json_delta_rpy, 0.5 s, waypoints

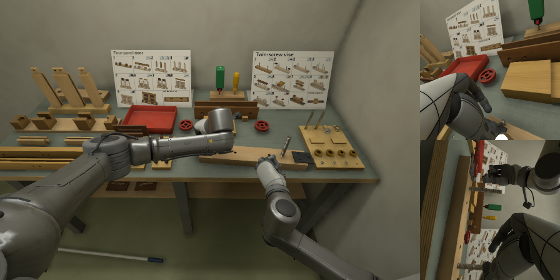R 604 -133 923, 76 -48 -45, 62 74 26, 9, tips 17 33 123, 18 69 124, 6 47 80, -11 43 71. L 731 133 881, 11 -9 -99, -59 -81 0, 7, tips 17 -34 122, 18 -67 124, 7 -47 80, -11 -44 71. Base. Head 11 46. Camera 135 15 1509, 68 13 -72, 18 -98 0

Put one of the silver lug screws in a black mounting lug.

{"right": {"position": {"x": 0.1, "y": -0.3, "z": 0.0}, "thumb": {"thumb_x": 0.0, "thumb_y": -0.1, "thumb_z": 0.0}, "index": {"index_x": -0.3, "index_y": -0.4, "index_z": 0.2}, "middle": {"middle_x": -0.1, "middle_y": 0.0, "middle_z": 0.1}, "ring": {"ring_x": -0.1, "ring_y": 0.4, "ring_z": -0.3}}, "left": {"position": {"x": 3.1, "y": -1.7, "z": -9.0}, "rotation": {"roll": 0.1, "pitch": -0.4, "yaw": 0.0}, "grip": 0.06, "thumb": {"thumb_x": -0.1, "thumb_y": -0.5, "thumb_z": 0.0}, "index": {"index_x": 0.1, "index_y": 0.8, "index_z": -0.1}, "middle": {"middle_x": 0.0, "middle_y": -0.5, "middle_z": 0.2}, "ring": {"ring_x": 0.0, "ring_y": 1.0, "ring_z": 0.0}}}
